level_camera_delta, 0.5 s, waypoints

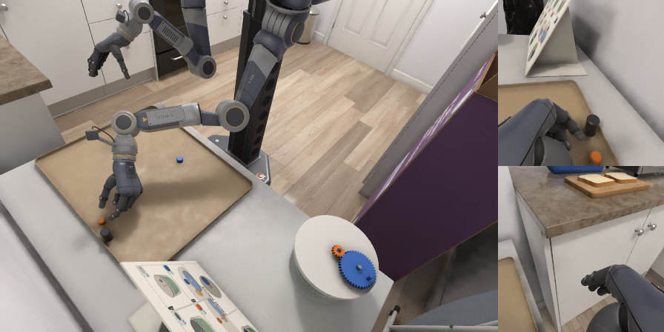R -402 567 845, 5 86 -51, -100 7 2, 96, tips 15 -12 123, 21 106 124, 4 106 125, -13 107 122, -28 104 102. L -288 682 387, -47 72 -51, -74 0 68, 19, tips 15 -23 124, 15 -71 126, 7 -43 74, -10 -40 67, -22 -39 60. Base. Camera 726, 11 75 65, 99 -14 0

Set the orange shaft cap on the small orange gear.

R500500500 L486526485t500501501i500500500m500500500r500500500l501500499 B501499500
